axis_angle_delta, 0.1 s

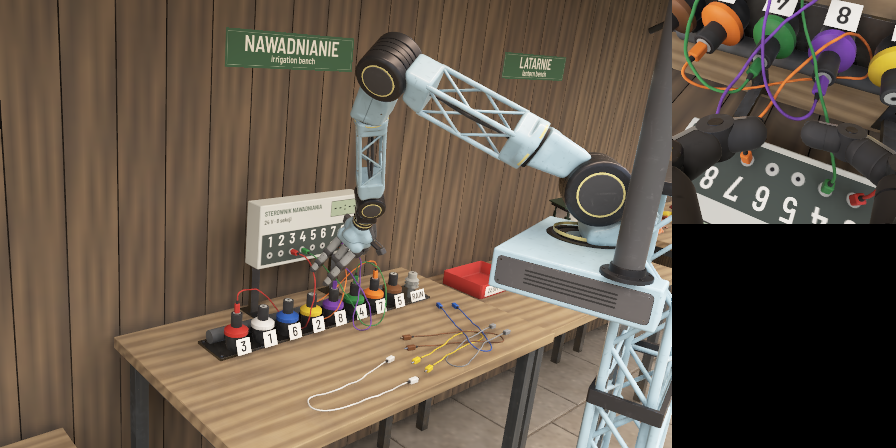R 762 -197 224, 40 -39 -83, 24 92 -32, 26, tips 0 -25 158, 30 125 156, 0 24 160, -30 125 157. Camera -219 1373 868, 53 -80 -28, -82 -57 8

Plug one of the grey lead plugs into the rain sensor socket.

position: -5.5 -4.2 -2.0; rotation: 0.29 -0.09 -0.95 10.0; gripper: 2.6; thumb: 0.0 0.0 0.0; index: 0.0 0.0 0.0; middle: 0.0 0.0 0.0; ring: 0.0 0.0 0.0
